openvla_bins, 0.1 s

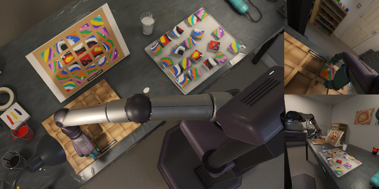R -227 237 1408, 0 33 94, 59 76 -27, 60, tips 15 10 124, 23 84 125, 7 86 125, -10 41 64, -22 39 58. Base. Camera 1448, 0 -34 -94

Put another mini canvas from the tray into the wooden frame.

134 118 127 128 129 134 155 128 128 128 128 128 128 128 127 128 128 128 128 128 128 128 128 128 128
